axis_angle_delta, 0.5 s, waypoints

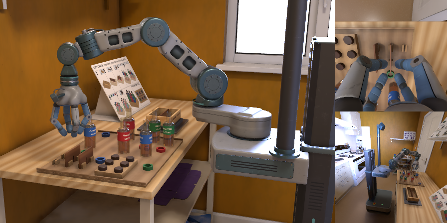R 637 195 923, 0 0 -100, 72 -69 0, 30, tips 0 -25 157, 25 0 157, 0 25 157, -25 0 157. Base. Camera -69 1365 1331, 29 -93 -25, -95 -30 1

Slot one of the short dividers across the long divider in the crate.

position: -0.1 0.2 -6.9; rotation: 0.62 -0.74 0.27 0.4; gripper: 3.0; thumb: 0.0 0.1 0.0; index: 0.0 0.0 0.0; middle: 0.0 0.0 0.0; ring: 0.0 0.0 0.0
base: 0.0 0.0 0.0
